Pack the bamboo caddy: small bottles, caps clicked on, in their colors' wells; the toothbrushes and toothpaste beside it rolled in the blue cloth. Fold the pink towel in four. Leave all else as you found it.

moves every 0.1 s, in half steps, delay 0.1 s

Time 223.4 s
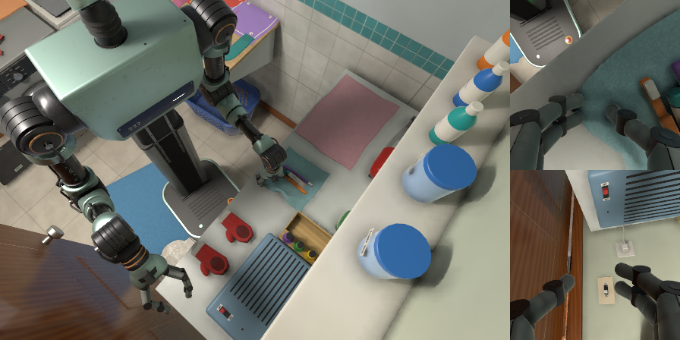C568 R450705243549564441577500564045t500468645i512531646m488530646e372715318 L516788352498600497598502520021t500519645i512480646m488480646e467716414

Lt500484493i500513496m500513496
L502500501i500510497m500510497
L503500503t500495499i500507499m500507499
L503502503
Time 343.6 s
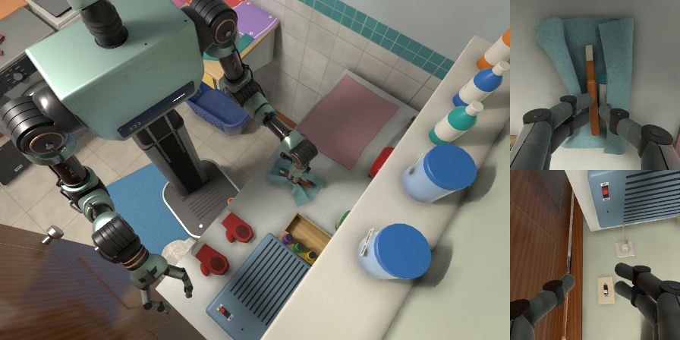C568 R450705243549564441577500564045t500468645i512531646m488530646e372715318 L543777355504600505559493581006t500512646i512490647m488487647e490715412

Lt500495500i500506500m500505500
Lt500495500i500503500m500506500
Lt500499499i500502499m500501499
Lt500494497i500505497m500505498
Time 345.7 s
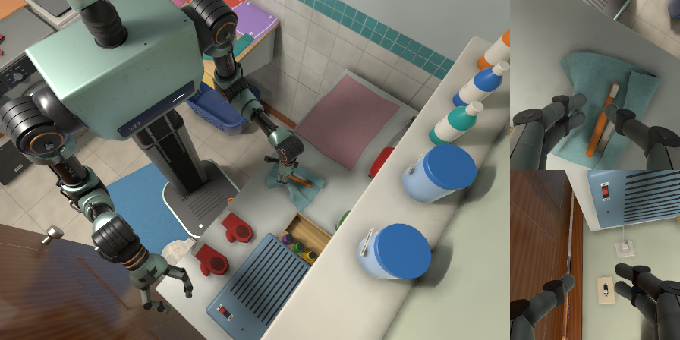C568 R450705243549564441577500564045t500468645i512531646m488530646e372715318 L529776355500600499524501597022t500520645i512482647m488481647e479716417

L473508501500480500500i500496500m500497500
L475512502500480500500t500506500i500494500m500495500
L476514503500480500500t500503500i500497500
L482518503500484500500t500504500i500496500m500496500
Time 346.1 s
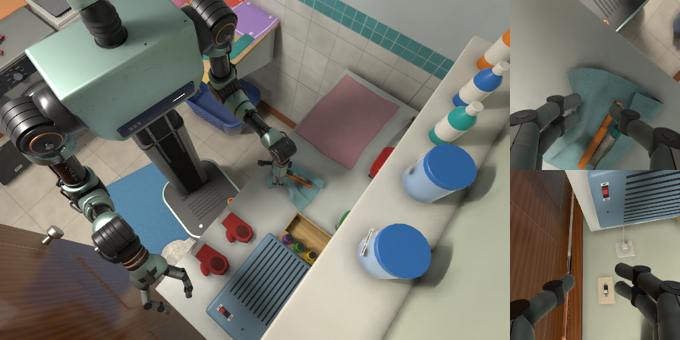C568 R450705243549564441577500564045t500468645i512531646m488530646e372715318 L524778355500600500509500600032t500525645i512476647m488476647e473716416

L489522501500488500500
L492528501500490500500
L494530500500492500500
L497520500
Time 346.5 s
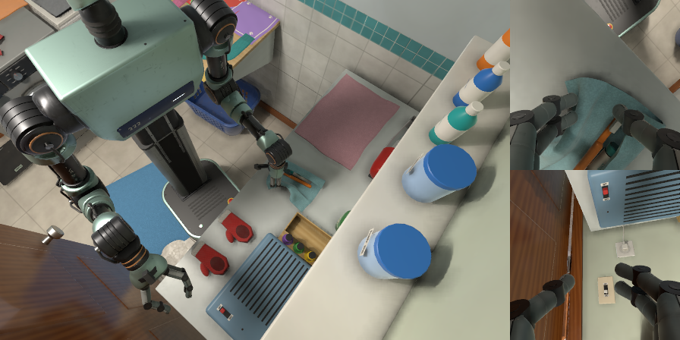C568 R450705243549564441577500564045t500468645i512531646m488530646e372715318 L521783355500600500499500600039t500529646i512472647m488473647e470716416

hold
hold
L500498503
hold
hold
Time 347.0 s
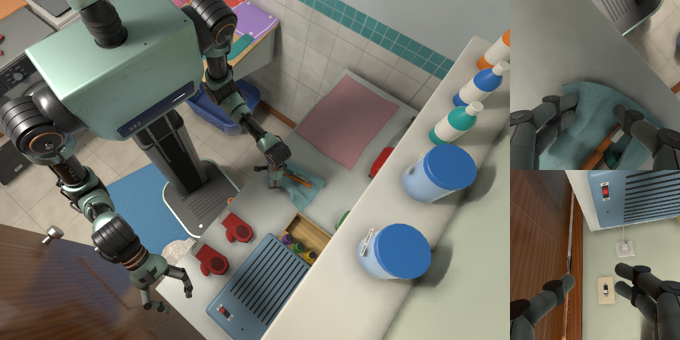C568 R450705243549564441577500564045t500468645i512531646m488530646e372715318 L521786355500600500497500600040t500529646i512472647m488472647e470716415

hold
L500498503
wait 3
L499502502
L499504502
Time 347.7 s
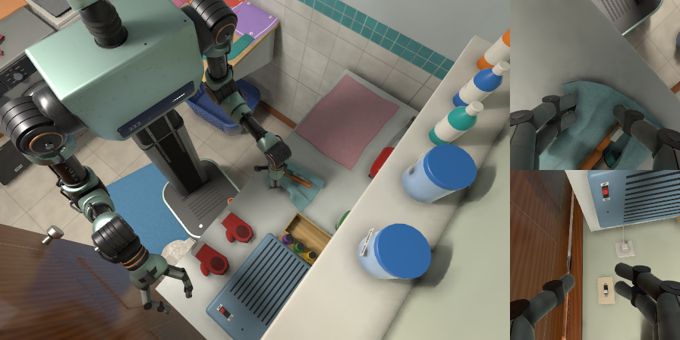C568 R450705243549564441577500564045t500468645i512531646m488530646e372715318 L521786355500600500497500600040t500529646i512472647m488472647e470716415

L499506502
L500508500
L500510500
L499508502m500499500
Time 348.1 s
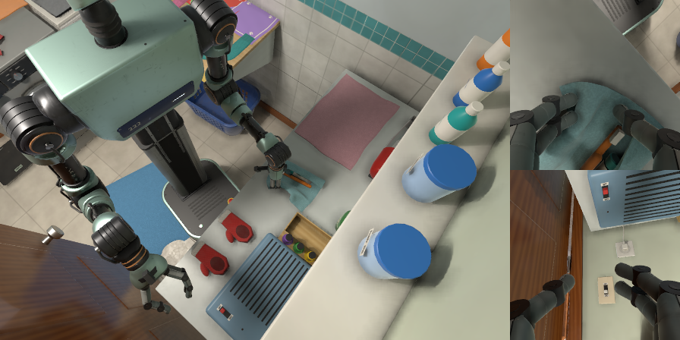C568 R450705243549564441577500564045t500468645i512531646m488530646e372715318 L521788355500600500497500600039t500529646i512472647m488473647e470716415

L499498502
hold
Lm500497501
hold
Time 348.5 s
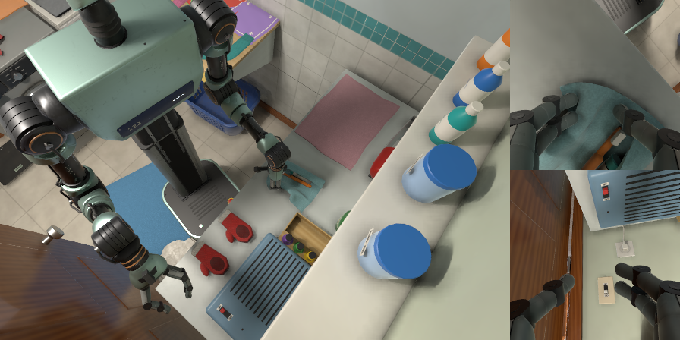C568 R450705243549564441577500564045t500468645i512531646m488530646e372715318 L521788355500600500497500600039t500529646i512472647m488473646e470716415

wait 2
Lm500497501
hold
L500502503t500499500i500501500m500499500
L499502504t500494499i500505499m500505499
L498502506t500487497i500510498m500510498
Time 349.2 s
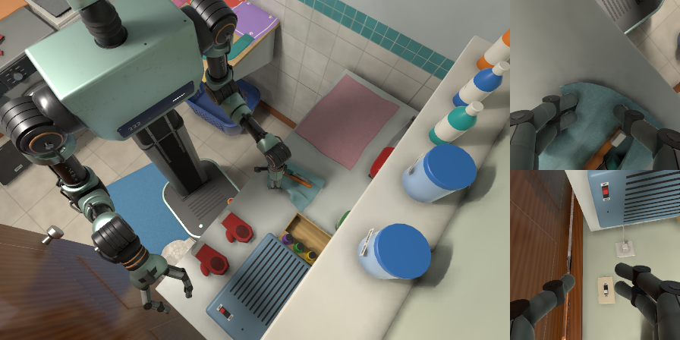C568 R450705243549564441577500564045t500468645i512531646m488530646e372715318 L521788355500600500497500600039t500529646i512472647m488472647e470716415

L498504506t500479493i500516495m500517496
Lt500477491i500519494m500520494
L500502506t500483493i500515495m500516495
Lt500493499i500508499m500508499
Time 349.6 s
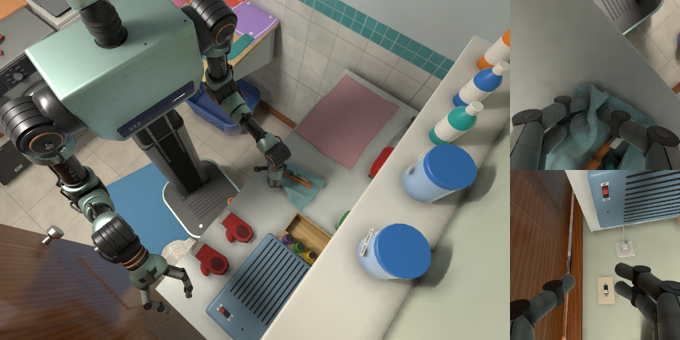C568 R450705243549564441577500564045t500468645i512531646m488530646e372715318 L521789355500600500497500600002t500508639i512489642m488488642e470716415

L499502504t500500502i500502501m500502501
Lt500501502i500501501m500501501
L498502506t500502502i500500501m500500501
Lt500503502i500500501m500500501
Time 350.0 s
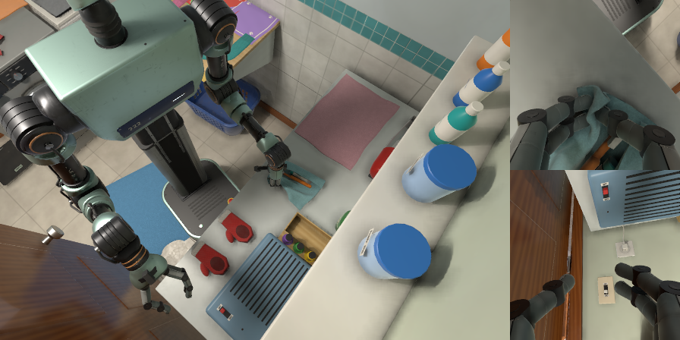C568 R450705243549564441577500564045t500468645i512531646m488530646e372715318 L521789356500600500497500600002t500508641i512490644m488489644e470716416

L498504506t500503502i500500501m500500501
Lt500500501i500502501m500501501
L499504507t500494498i500506499m500505499
L498504509t500489495i500510497m500509497
L498504509t500485492i500513494m500513495
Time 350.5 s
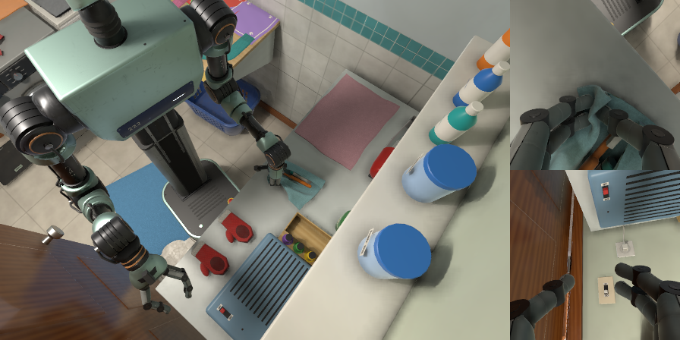C568 R450705242549564441577500564045t500468645i512531646m488530646e372715318 L521789356500600499497501600001t500509642i512491644m488490644e470716417

L499504507t500484492i500513494m500513495
L499504507t500484492i500513494m500514495
L499504507t500484492
L498504509i500514494
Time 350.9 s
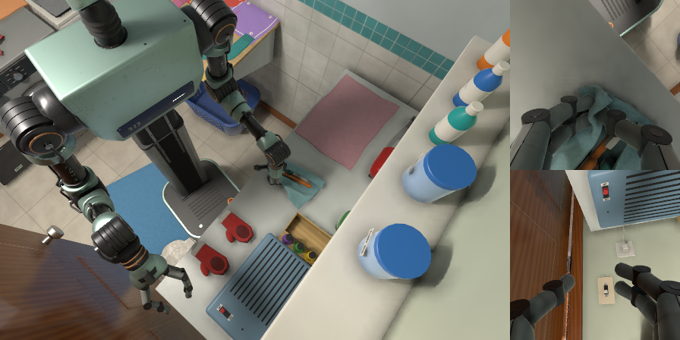C568 R450705243549564441577500564045t500468645i512531646m488530646e372715318 L521789357500600499497501600000t500507642i512492644m488491644e470716417

Lt500484491m500514494
L499504507
Lt500483491
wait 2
L501496508502506501500
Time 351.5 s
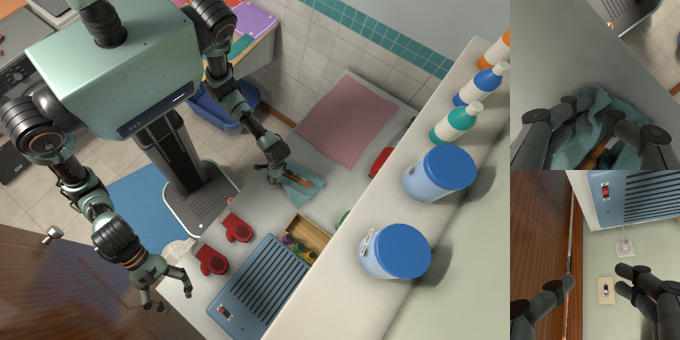C568 R450705243549564441577500564045t500468645i512531646m488530646e372715318 L521789357500600499497501600000t500507642i512492644m488491644e470716418

L501486511502510501500
L501478511500514500500
L503474513500518500500m500515494
L505474512500520500500
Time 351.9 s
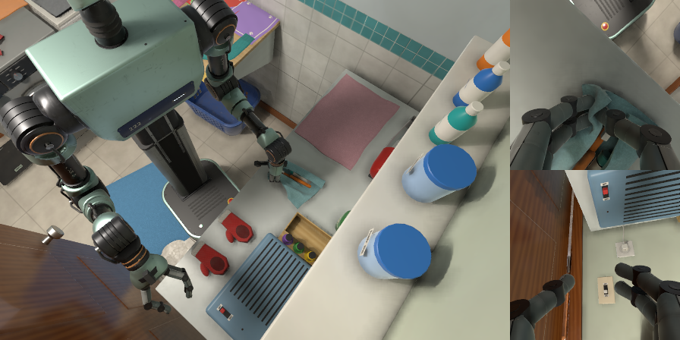C568 R450705243549564441577500564045t500468645i512531646m488530646e372715318 L521786359500600500505500600000t500507642i512492644m488492644e471716419

L508476515500520500500
L510480519500520500500i500515493
L510484519502520501500t500482490
L513488522502520501500
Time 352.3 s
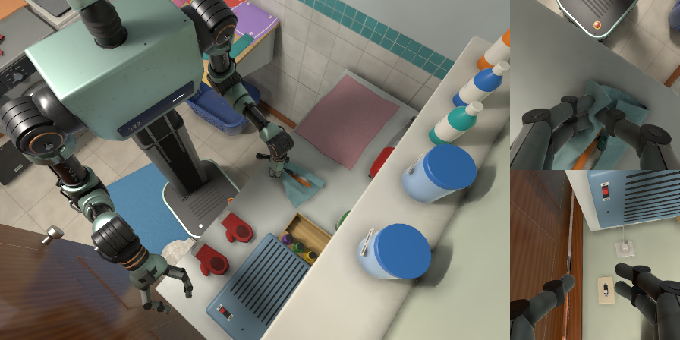C568 R450705243549564441577500564045t500468645i512531646m488530646e372715318 L523781362500600500520500598000t500507642i512492644m488492645e473715424

L516492521500520500500
L519496524500520500500
L521500525500520500500
L519504527500518500500
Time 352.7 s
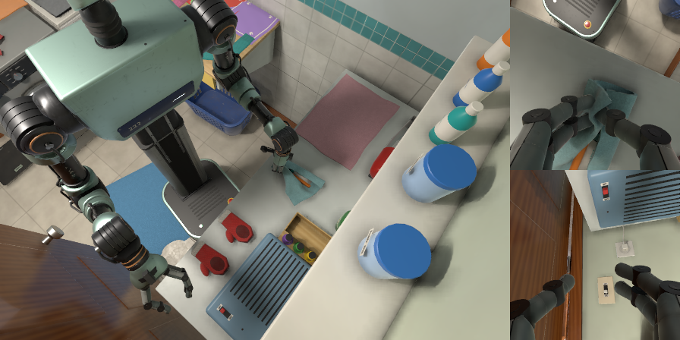C568 R450705243549564441577500564045t500468645i512531646m488530646e372715318 L527780367499600501535500594000t500507642i512492644m488493645e478714428

L519506527500516500500
L518506523498514499500
L514504514498510499500
hold
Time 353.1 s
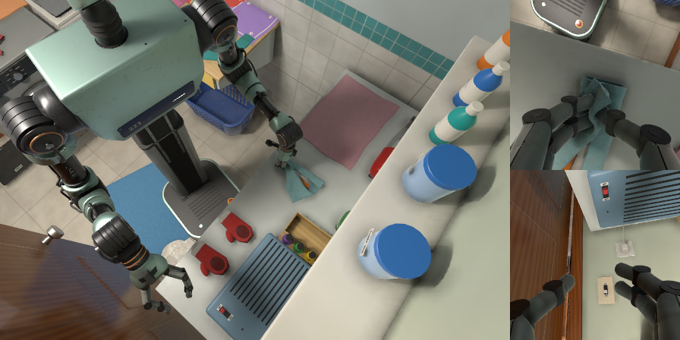C568 R450705243549564441577500564045t500468645i512531646m488530646e372715318 L531782372500600500545500589000t500507642i512492644m488493645e483711434

L500498503
L499498502
hold
hold
L500504503
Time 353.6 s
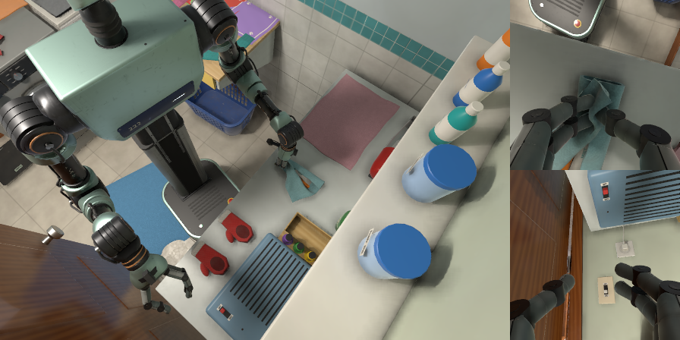C568 R450705243549564441577500564045t500468645i512531646m488530646e372715318 L532782372500600500546500589000t500507642i512492644m488493645e484711435

L502508504t500483491
L504506508t500489494i500509496m500508496
L507500511t500501500i500499500m500499500
L507498514t500517503i500485502m500485502
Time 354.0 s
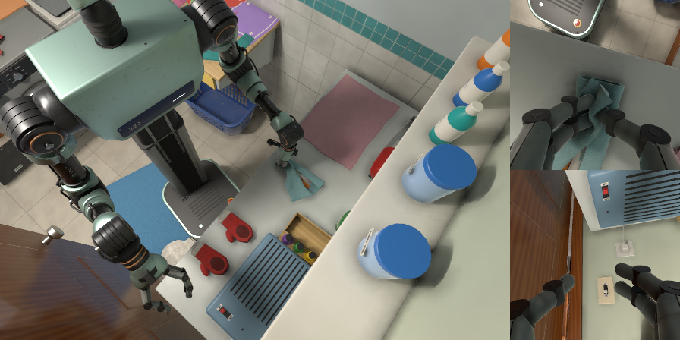C568 R450705243549564441577500564045t500468645i512531646m488530646e372715318 L532783373500600500546500589000t500507643i512492645m488493645e484711435

L508496512t500511503i500491502m500491502
L507494511t500519503i500483502m500483502
Lt500511501m500484501
L500496503t500508500i500492500m500489500
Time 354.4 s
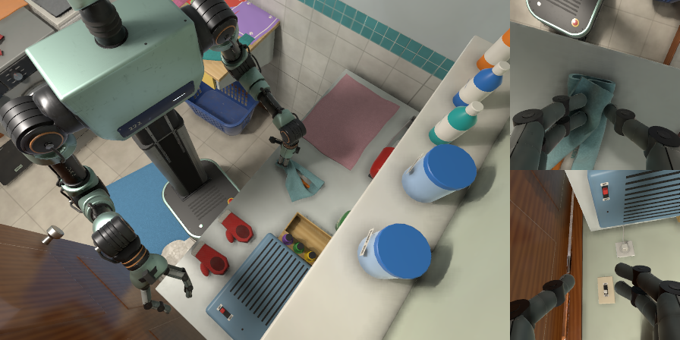C568 R450705243549564441577500564045t500468645i512531646m488530646e372715318 L534782375500600500546500589021t500520645i512481647m488482647e487710437

Lm500497500
hold
Lm500502500
hold
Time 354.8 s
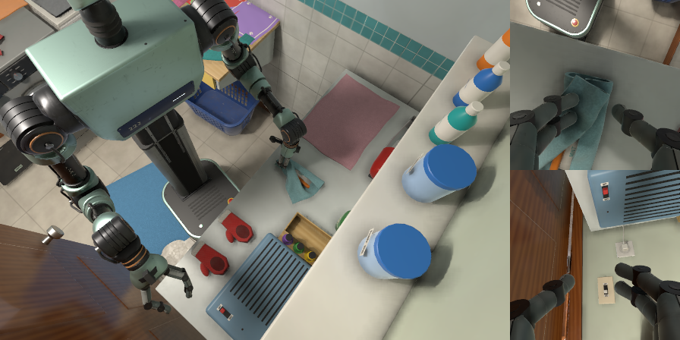C568 R450705243549564441577500564045t500468645i512531646m488530646e372715318 L534782375500600500546500589038t500528646i512474647m488472647e487709438

hold
hold
L496500502
hold
hold
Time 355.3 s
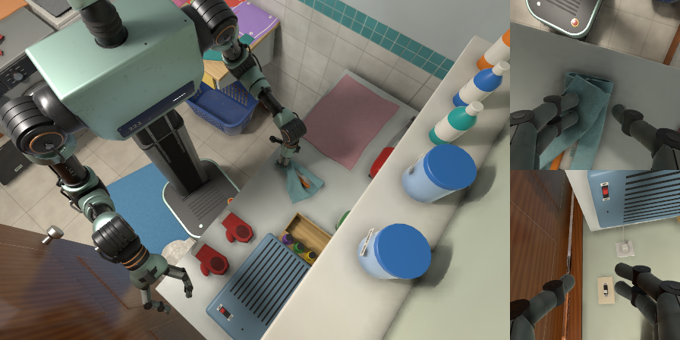C568 R450705243549564441577500564045t500468645i512531646m488530646e372715318 L534782375500600500546500589037t500528645i512474647m488473647e487709438

hold
L503472497500504500500
L506450492500508500500
L509458484500516500500
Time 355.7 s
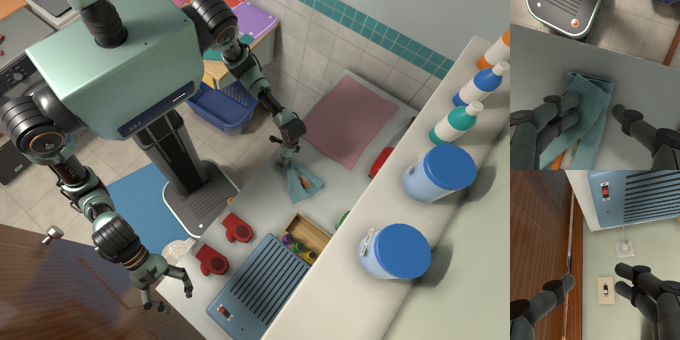C568 R450705243549564441577500564045t500468645i512531646m488530646e372715318 L534780375500600500547500588037t500528645i512474647m488473647e488709438

L509478476500522500500
L508488465500528500500
L509492455500532500500
L509494445500534500500
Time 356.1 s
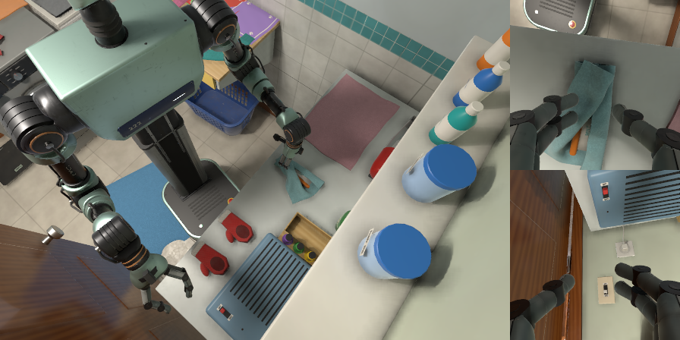C568 R450705243549564441577500564045t500468645i512531646m488530646e372715318 L537774370500600500560500580037t500528645i512474647m488473647e490710434

L509496440500534500500
L509496437500534500500
L511500434500532500500
L517510423498532499500
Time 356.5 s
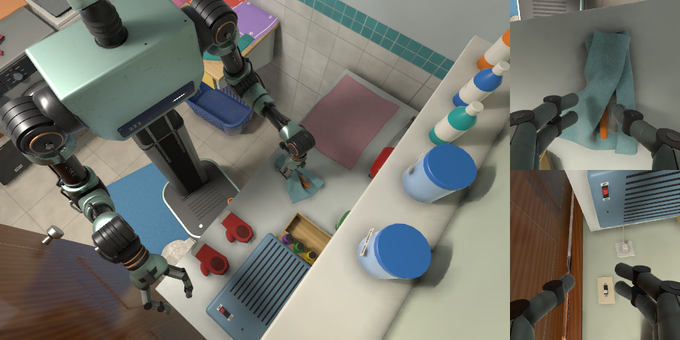C568 R450705243549564441577500564045t500468645i512531646m488530646e372715318 L539774357500600500579500562037t500528645i512474647m488473647e489714419

L521520419498532499500
L521532431501528498500
L517540454501522498500
L511542478498516499500
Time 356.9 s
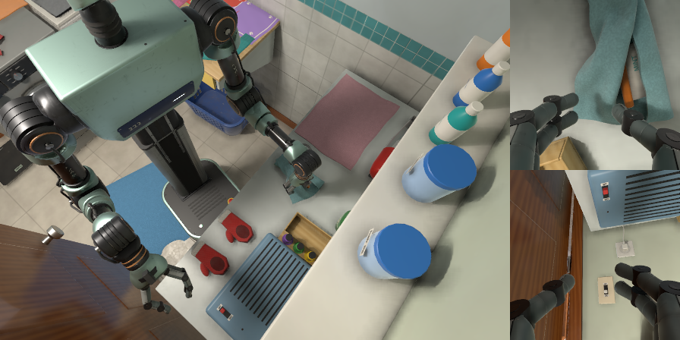C568 R450705243549564441577500564045t500468645i512531646m488530646e372715318 L543778341500600501591500543037t500528645i512473647m488473647e491714401

L504538493498510499500
L500522500
hold
hold
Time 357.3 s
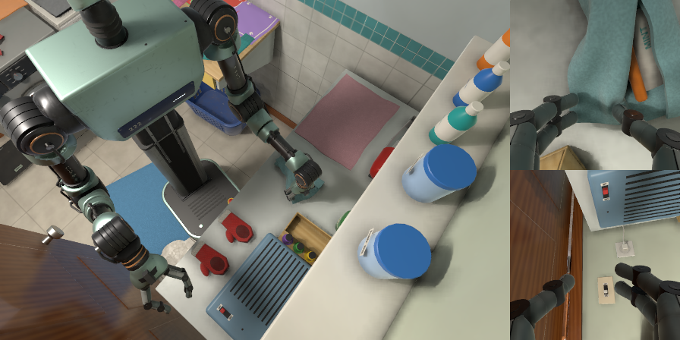C568 R450705243549564441577500564045t500468645i512531646m488530646e372715318 L545786338500600501594500535037t500528645i512473647m488473647e493714396

hold
L500500503
L500502503
L499504502
L499506502
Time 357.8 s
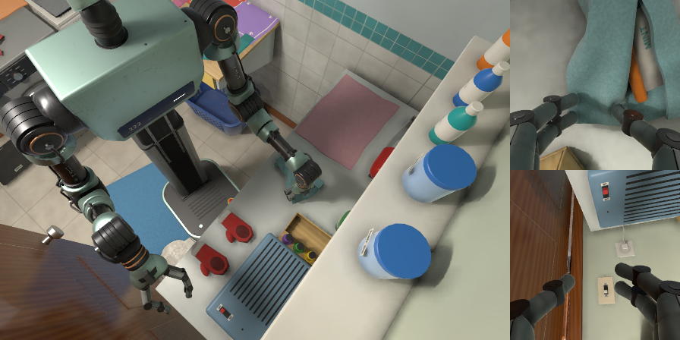C568 R450705243549564441577500564045t500468645i512531646m488530646e372715318 L545786338500600500594500535037t500528645i512473647m488473647e493714396

L497510503497498500500
L500510503
L500506503500500500500
L499498502500500500500
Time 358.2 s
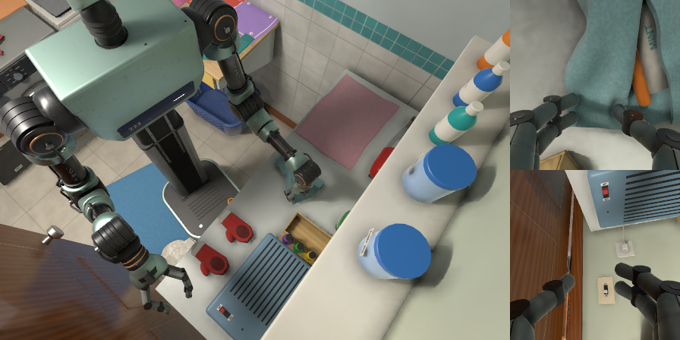C568 R450705243549564441577500564045t500468645i512531646m488530646e372715318 L545788338500600499593500536037t500528645i512473646m488473647e493714396

Lm500501500
hold
hold
hold
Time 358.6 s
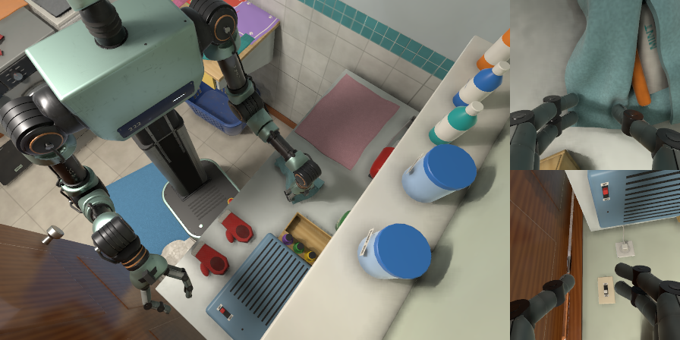C568 R450705243549564441577500564045t500468645i512531646m488530646e372715318 L545788338500600499593500536037t500528645i512473646m488473647e493714396

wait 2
L499502502
hold
L500502503t500493499i500505499m500506499
L502504504t500486496i500511497m500511497
Lt500477492i500517495m500518495
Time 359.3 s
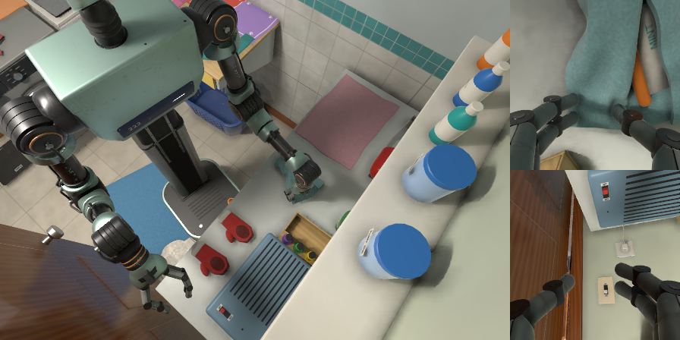C568 R450705243549564441577500564045t500468645i512531646m488530646e372715318 L545788338500600499593500536033t500525645i512475646m488475646e493714396

L503502503t500477490i500519494m500519494
L503500503t500483493m500515495
L503500503t500492498i500509498m500509498
L500502503t500496500i500505500m500505500
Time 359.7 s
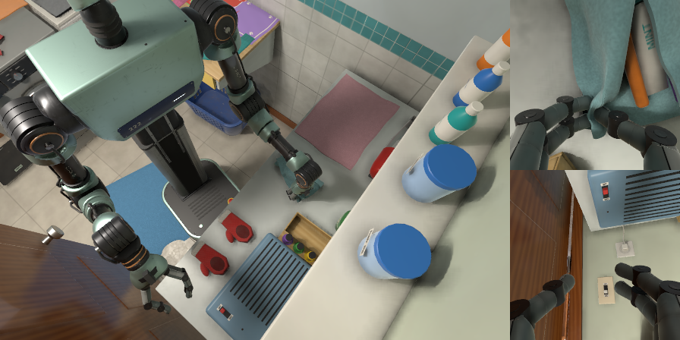C568 R450705243549564441577500564045t500468645i512531646m488530646e372715318 L546789338500600499593500536000t500507639i512489642m488490642e493713396

L502502501
L503502503
L503504503t500494498i500507498m500507498
L505504504t500493498
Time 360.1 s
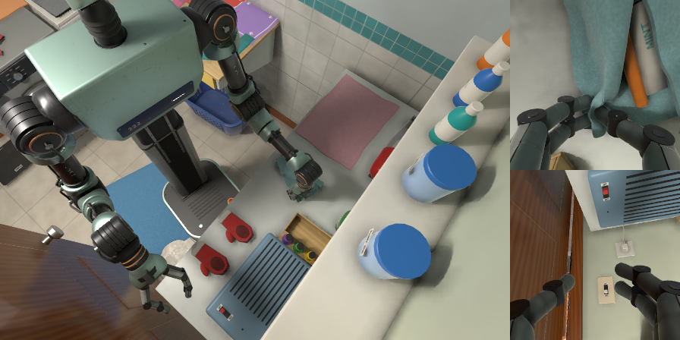C568 R449705243549564441577500564045t500468645i512531646m488530646e372715318 L546789338500600499593500536001t500508641i512489644m488490644e494713396

Lt500490496i500510497m500510497
L505504504t500486494i500513496m500513495
L503504505t500486493i500514495m500514495
L505504507t500485492i500514494m500514494
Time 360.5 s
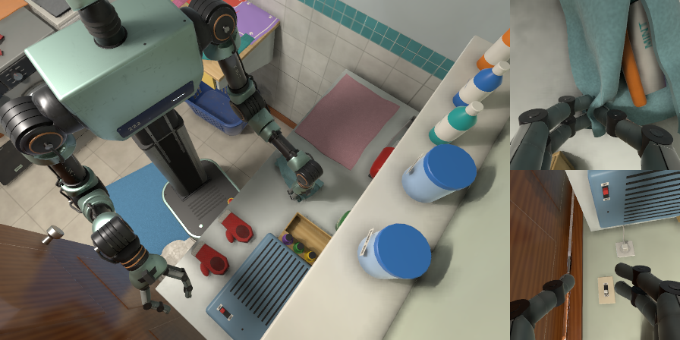C568 R449705243549564441577500564045t500468645i512531646m488530646e372715318 L547789338500600499593500536000t500507641i512490644m488491644e495713396

L505504507t500485492i500515494m500515494
L506504505
hold
L503504505t500484492
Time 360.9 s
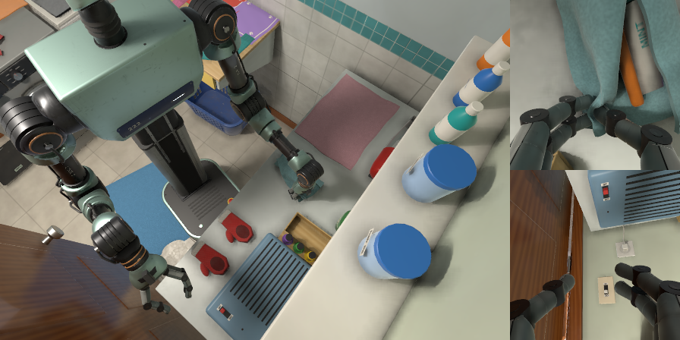C568 R449705243549564441577500564045t500468645i512531646m488530646e372715318 L547789338500600499593501536000t500507642i512491644m488491645e495713396

hold
hold
L506488505503496500500m500515493
L510474506503490500500i500515493
L519466505501482498500i500516493
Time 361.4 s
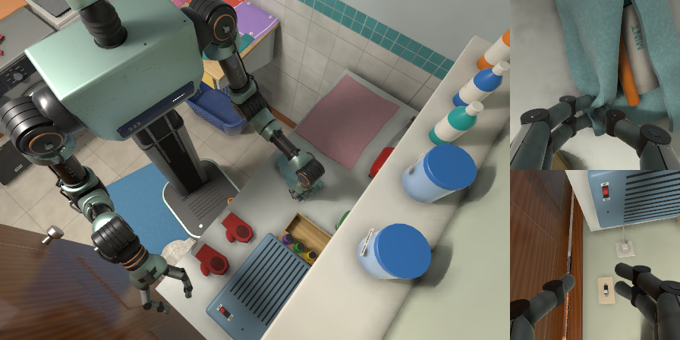C568 R450705243549564441577500564045t500468645i512531646m488530646e372715318 L548787339500600500593500538000t500507642i512491645m488491645e495713396

L521466510501478498500t500483491
L526470516500478500500
L530478523500476500500m500516493
L531488526500476500500
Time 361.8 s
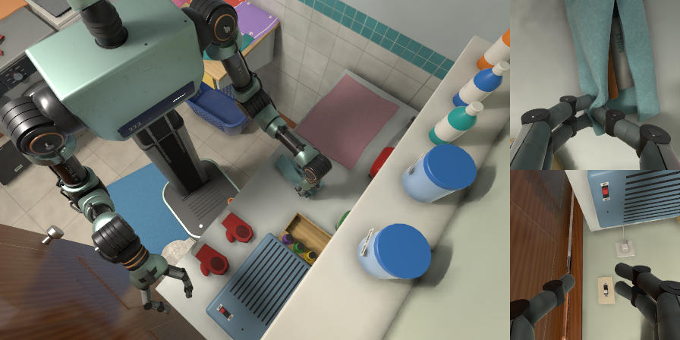C568 R450705243549564441577500564045t500468645i512531646m488530646e372715318 L554781341500600501586499552000t500507642i512491645m488491645e499712398

L531494526500476500500
L529498524500476500500i500516493
L528500523500476500500
L523502522500478500500
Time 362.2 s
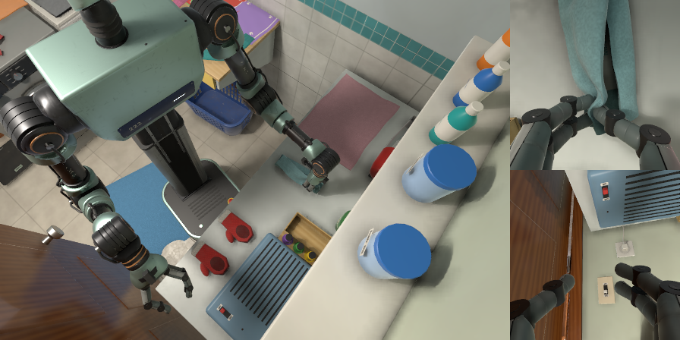C568 R450705243549564441577500564045t500468645i512531646m488530646e372715318 L560780346500600501575500566000t500507642i512491645m488492645e504711401

L517504520500480500500t500482490
L514504517500484500500
L511504512498490499500
L505502507498494499500
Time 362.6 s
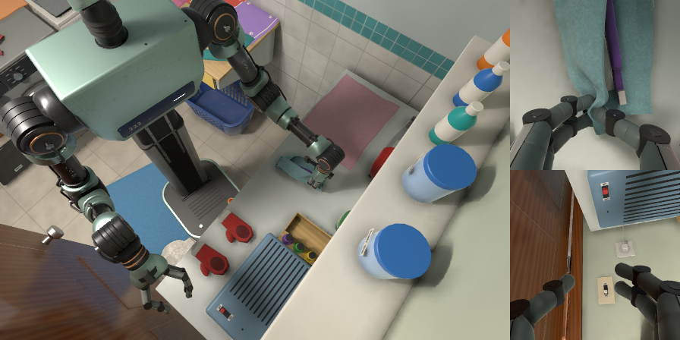C568 R450705243549564441577500564045t500468645i512531646m488530646e372715318 L564782350500600501565500576000t500507642i512492645m488492645e507709404

hold
L499498502
hold
hold
L499504502
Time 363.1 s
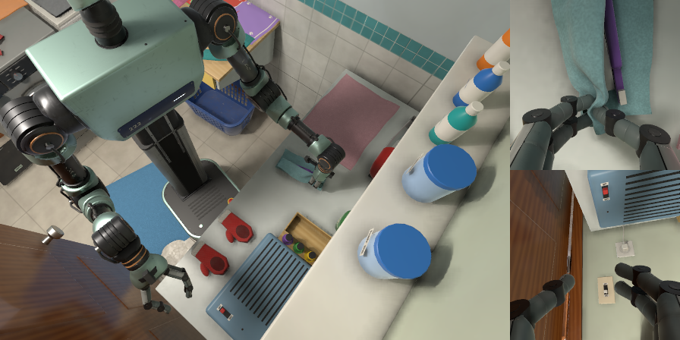C568 R450705243549564441577500564045t500468645i512531646m488530646e372715318 L565782351500600500564500577000t500507642i512492645m488492645e508709404

L499508502
L500508503t500489494i500510495m500510495
L500504503t500501500i500500499m500500499
L502500504t500517503i500485501m500485501
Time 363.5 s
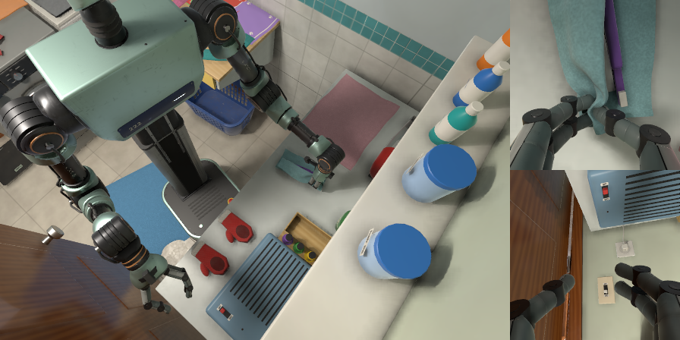C568 R450705243549564441577500564045t500468645i512531646m488530646e372715318 L565784351500600500564500577000t500507642i512491645m488492645e508709404

L502498507t500511503i500492501m500492501
L502496507t500520503i500484502m500484502
L499494504i500484501m500488501
L499494502t500509500i500483500m500491500
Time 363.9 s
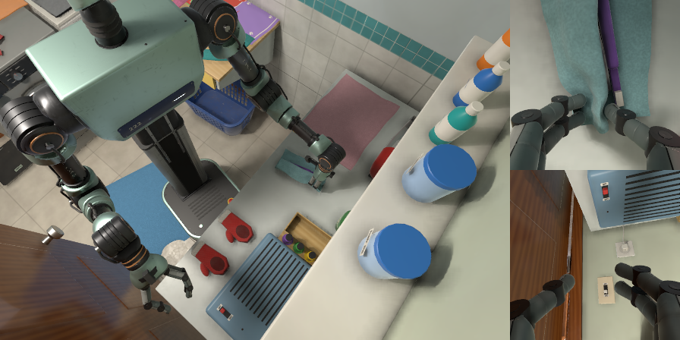C568 R450705243549564441577500564045t500468645i512531646m488530646e372715318 L566783352500600500564500577026t500523646i512480646m488479647e508709404

Li500487500
Li500499500
Li500505500
Lt500502500i500504500m500498500
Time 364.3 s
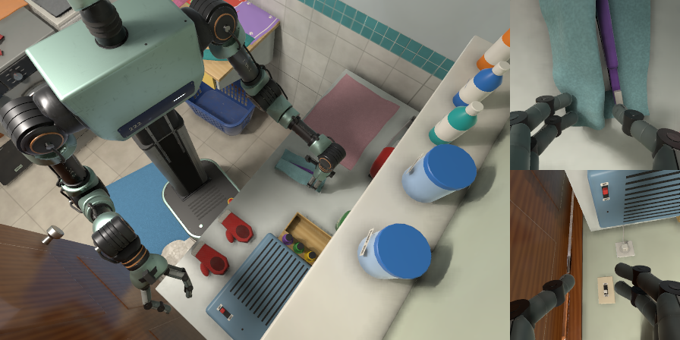C568 R450705243549564441577500564045t500468645i512531646m488530646e372715318 L566783352500600500564500577041t500529645i512467647m488473646e508709404

L499490502501500498500i500502500
L499480502503498497500t500503500i500499500m500496500
L496472502503498497500t500504500i500497500m500496500
L493468502504496498500t500503500i500498500
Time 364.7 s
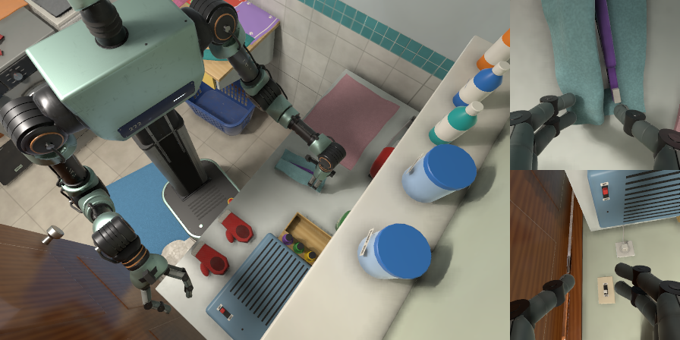C568 R450705243549564441577500564045t500468645i512531646m488530646e372715318 L566780352501600501563498577043t500531645i512470647m488470646e508709405

L492472504505496497500t500506500i500495500m500494500
L492482504505496494500t500503500i500498500m500497500
L486492504505494494500t500507500i500493500m500493500
L482498506508494494500t500502500i500497500m500498500
